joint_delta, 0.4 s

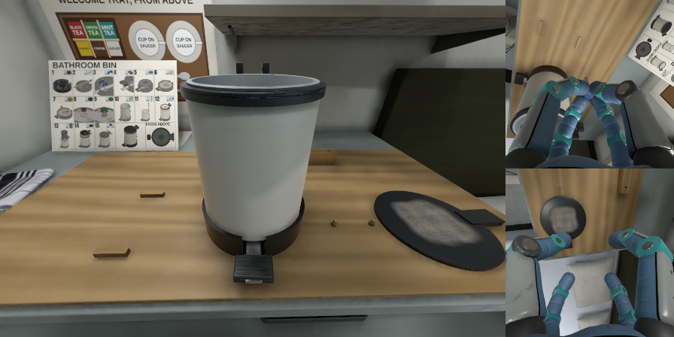R joints 95 74 -58 110 105 -101 106, 423 -268 387, 21 1 -98, 69 -71 14, 56, tips 0 -35 123, 35 0 123, 0 35 123, -34 0 123. L joints 115 78 -85 111 -69 89 127, 422 271 387, 22 0 -98, 33 94 8, 5, tips 0 9 122, 10 0 122, 0 -10 122, -9 0 122. Torso joints 516. Base. Head 0 32. Camera 166 0 273, 85 0 -52, 0 -100 0

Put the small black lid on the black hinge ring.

R500498499497499499499501t500500500i500500500m500501500r499500500 L499500500498500499498495t500480486i472500478m500528478r528500479 B500499507
